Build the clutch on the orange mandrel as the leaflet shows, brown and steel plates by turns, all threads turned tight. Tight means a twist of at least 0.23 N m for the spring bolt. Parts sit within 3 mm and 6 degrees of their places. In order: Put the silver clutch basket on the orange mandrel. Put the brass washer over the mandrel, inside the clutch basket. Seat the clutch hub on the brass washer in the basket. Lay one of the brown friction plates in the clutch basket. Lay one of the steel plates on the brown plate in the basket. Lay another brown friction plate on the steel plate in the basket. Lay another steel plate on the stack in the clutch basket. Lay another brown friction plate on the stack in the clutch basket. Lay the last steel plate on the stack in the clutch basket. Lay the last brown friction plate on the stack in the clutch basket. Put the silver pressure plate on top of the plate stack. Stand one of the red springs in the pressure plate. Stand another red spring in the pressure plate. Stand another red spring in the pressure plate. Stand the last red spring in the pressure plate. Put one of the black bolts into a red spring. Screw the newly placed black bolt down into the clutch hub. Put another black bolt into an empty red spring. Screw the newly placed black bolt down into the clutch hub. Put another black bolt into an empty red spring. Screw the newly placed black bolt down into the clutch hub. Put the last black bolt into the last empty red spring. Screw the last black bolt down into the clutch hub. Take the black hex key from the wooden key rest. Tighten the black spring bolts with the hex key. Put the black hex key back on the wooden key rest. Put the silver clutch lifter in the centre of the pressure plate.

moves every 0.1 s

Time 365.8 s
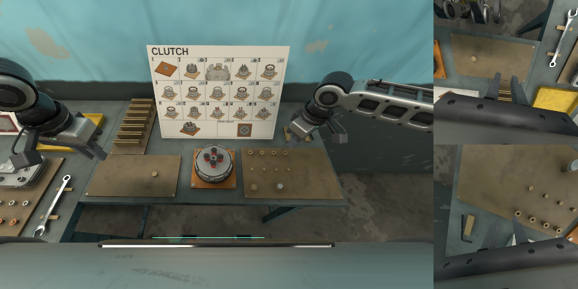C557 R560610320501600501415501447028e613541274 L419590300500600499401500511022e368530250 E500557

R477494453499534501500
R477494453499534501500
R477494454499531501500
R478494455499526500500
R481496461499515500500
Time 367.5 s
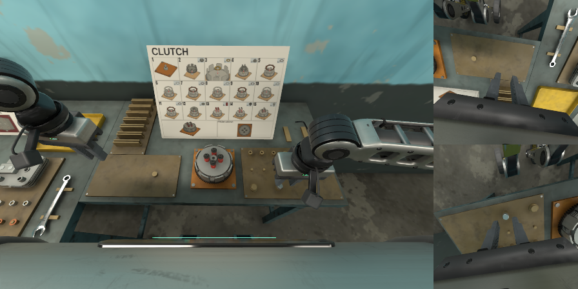C557 R544607288500600500400500502028e614545271 L419590300500600500401500511022e368530250 E500557

R501514500
R501515500
R500514500
R500510500
R500505501
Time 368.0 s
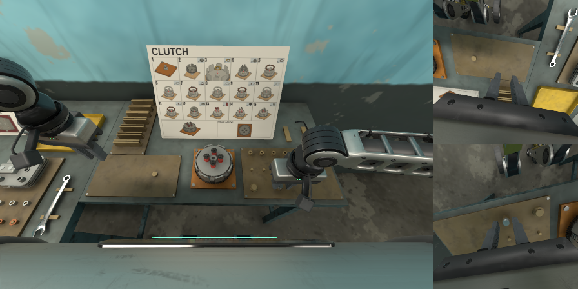C557 R544614288500600500400500502028e613548270 L419590300500600500401500511022e368530250 E500557

R500502500
R500501500
hold
R500500500500500500472
hold
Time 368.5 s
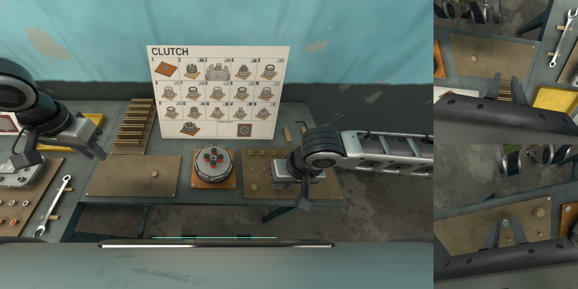C557 R544615288500600500400500502015e613548270 L419590300500600500401500511022e368530250 E500557

hold
hold
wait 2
R500495500
R500489500
R497481501
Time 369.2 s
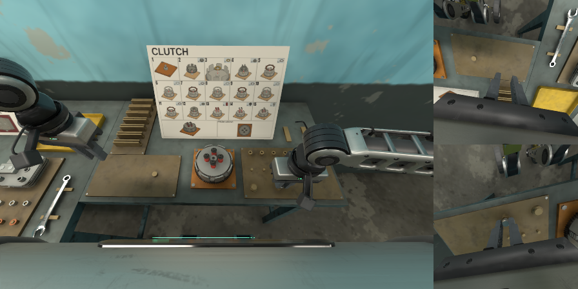C557 R544611288500600500400500502014e614548270 L419590300500600500401500511022e368530250 E500557

R492475503
R480475507
R469478511500501500500
R461482515
R456484516500501500500e457503541
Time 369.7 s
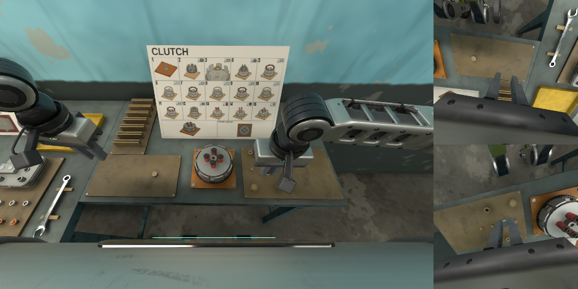C557 R529599293500600500400500503014e603548284 L419590300500600500401500511022e368530250 E500557

R454485516500502500500
R454486517500502500500
R454486517500502500500
R454487517501502501500
R458493515501502501500
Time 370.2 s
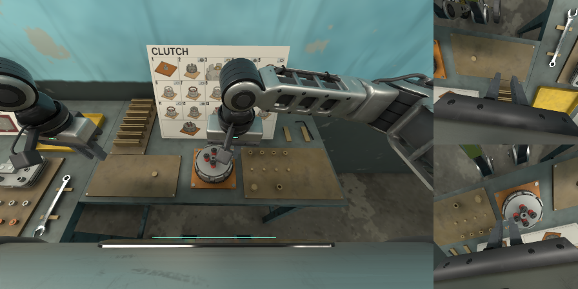C557 R504592303500600500400500507014e577548301 L419590300500600500401500511022e368530250 E500557

R464500513500502500500
R476508509
R488513505501501501500
R496512502
R499508501
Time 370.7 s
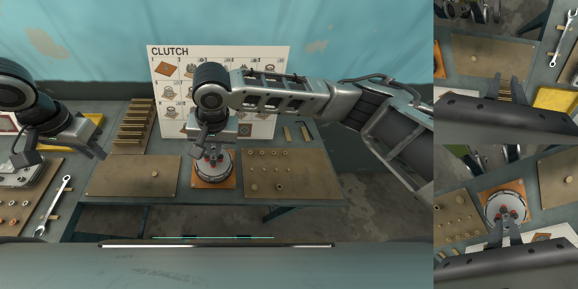C557 R494596306500600500400500509014e566550304 L419590300500600500401500511022e368530250 E500557

R500504500
hold
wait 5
R500501500
R500503500
R500505500
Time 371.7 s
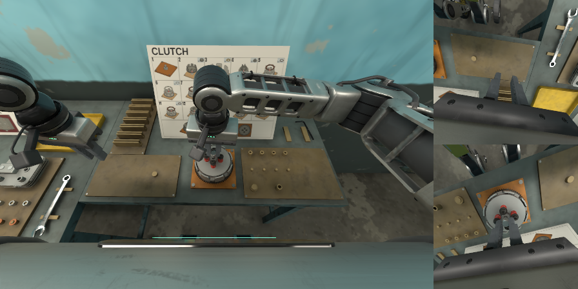C557 R495597306500600500400500509014e566551303 L419590300500600500401500511022e368530250 E500557

R500505500
R500504500
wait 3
R500500500500500500510
R500500500500500500508
hold
hold
